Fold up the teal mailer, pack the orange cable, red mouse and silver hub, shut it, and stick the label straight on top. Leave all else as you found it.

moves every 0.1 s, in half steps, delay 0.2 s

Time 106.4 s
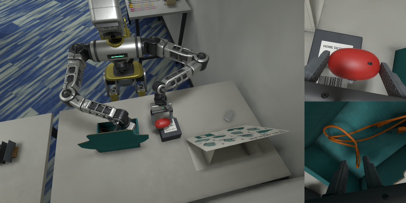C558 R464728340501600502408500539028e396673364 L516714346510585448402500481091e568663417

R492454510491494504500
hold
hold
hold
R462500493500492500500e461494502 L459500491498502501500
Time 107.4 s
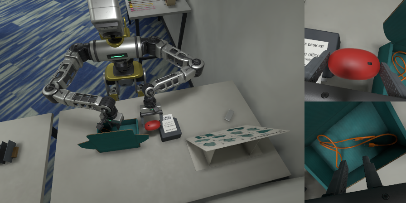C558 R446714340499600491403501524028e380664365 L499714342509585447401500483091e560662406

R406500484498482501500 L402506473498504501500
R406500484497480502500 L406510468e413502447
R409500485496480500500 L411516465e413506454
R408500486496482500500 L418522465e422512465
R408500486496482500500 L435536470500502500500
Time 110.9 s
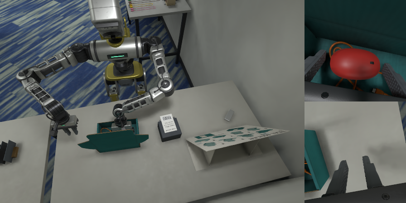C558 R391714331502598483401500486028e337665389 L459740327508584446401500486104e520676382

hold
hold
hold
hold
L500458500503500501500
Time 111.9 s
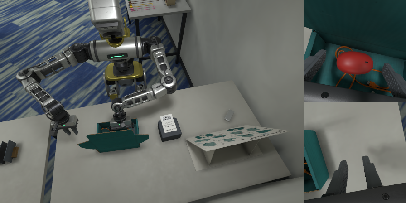C558 R391714331502598483401500486028e337665389 L461724328507586449401500485104e523670382

L582474542508492502500
L591482546508490502503
L594488546507488500500e581488548
Re497492499 L596494545506486501500e574490552
L597498540506486501500e573498558
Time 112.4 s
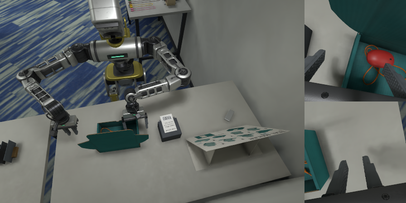C558 R391714331502598483401500486028e337665389 L481715339510589455402500478107e540663389

L599500538506486501500e570500564
L600502537506484501500e567498571
L599502536503484501500
L599502536503484501500
L599504536504484500500
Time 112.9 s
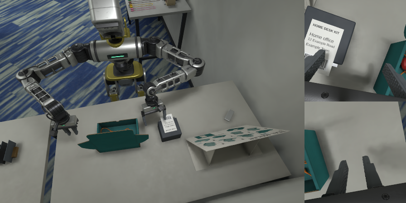C558 R391714331502598483401500486028e337665389 L508715350514591461406499465107e560662406

L599504536506484501500
L599504536503484501503
L600504533503486501500
L599506531503486501500
L601510530503484501500
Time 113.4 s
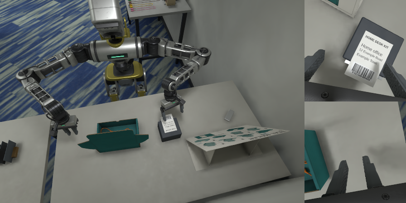C558 R391714331502598483401500486028e337665389 L535716360518592466412500452110e573664429

L601512527503484501500
L602516525503486501500
L602518522500486500500
L601518520500486500500
L601520520501486502500
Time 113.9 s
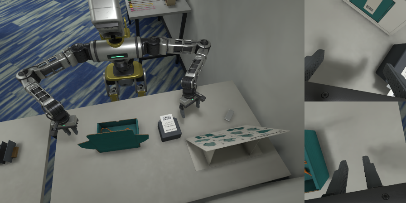C558 R391714331502598483401500486028e337665389 L563719367522593471420500440110e577665449

L601520520501486502500
L601520520502486499500
L601520520502486499500
L600520521500486500500
L601520520500486500500
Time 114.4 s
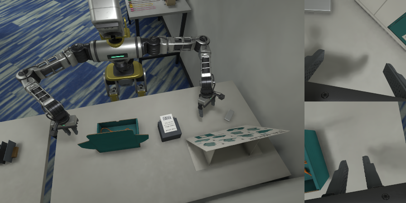C558 R391714331502598483401500486028e337665389 L590724373525594474428500431110e577666458

L601520520500486500500
L600520519501486502500
L593518518503488501500
L558510512502492499500
hold
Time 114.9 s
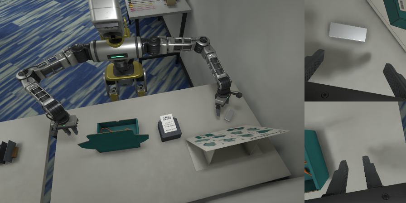C558 R391714331502598483401500486028e337665389 L618730379526594479438499422110e577666458

L500500500499500498500
hold
hold
L524522482500496500500
L547544465500494500500
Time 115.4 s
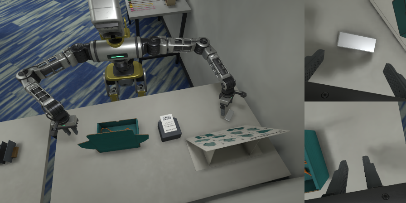C558 R391714331502598483401500486028e337665389 L623731380527594479439500420110e578667456

L541554468500494500500
L524548482
L510534493
L503522498500500500500
L502510499
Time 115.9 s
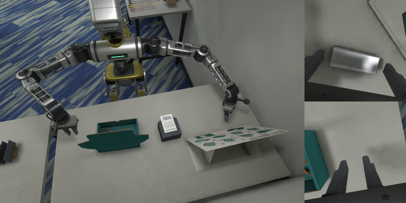C558 R391714331502598483401500486028e337665389 L631742374528594480443500418110e577671443

hold
hold
L500500500500500500495
L500500500
L500500500500500500495
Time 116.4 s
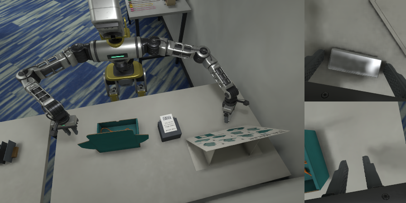C558 R391714331502598483401500486028e337665389 L631744374528594480443500418106e576672442

hold
L500500500500500500495
hold
L500500500500500500495
hold
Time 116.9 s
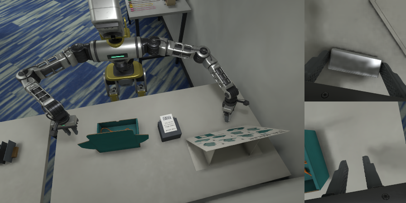C558 R391714331502598483401500486028e337665389 L631744374528594480442500418095e576672442

L500500500500500500495
hold
L500500500500500500495
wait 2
L489466502500502500500
L477434505500504500500
L460426504500508500500
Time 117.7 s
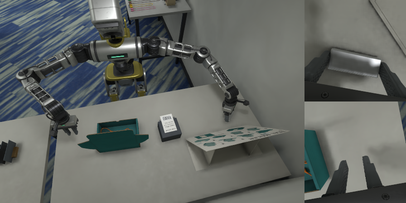C558 R391714331502598483401500486028e337665389 L631744374528594480442500418089e576672442

L444438503500510500500
L428452496500512500500
L415460493500512500500
L404466491501514502500
L398470490501514502500
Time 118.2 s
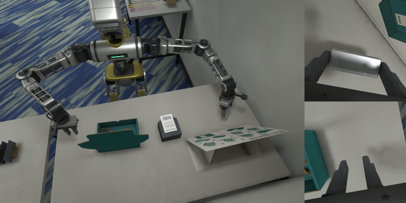C558 R391714331502598483401500486028e337665389 L619727374527594478436500423089e578667453

L397472488500514500500
L397474488500516500500
L399478487501516502500
L398482485501514502500
L397484481501514502500
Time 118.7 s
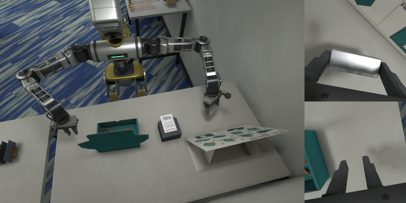C558 R391714331502598483401500486028e337665389 L592719371524594475427501432089e578666457

L396488479501514502500
L398492478501516502500e501498457
L398494475500516500500e498496449
L397496474500514500500e493500438
L397500474501514502500e489504431
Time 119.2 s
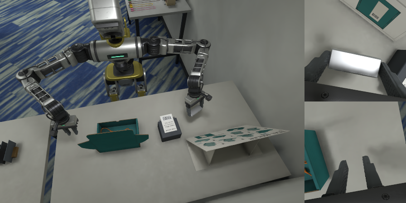C558 R391714331502598483401500486028e337664389 L564715366520594473418500443089e577666449

L397500474501514502500e484500427
L397500474500514500500e479498423
L397500474500514500500
L396500472499514503500
L396500472501514502500
